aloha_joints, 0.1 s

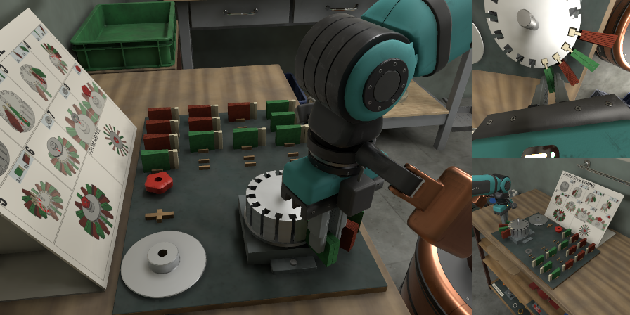R joints -27 8 100 0 72 -93, 653 296 76, 0 0 -100, -87 -49 0, 13. Camera 755 647 441, 2 -82 -57, -100 -1 -1
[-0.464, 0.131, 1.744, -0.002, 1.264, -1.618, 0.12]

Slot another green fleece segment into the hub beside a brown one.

[-0.465, 0.132, 1.744, -0.003, 1.265, -1.608, 0.26]
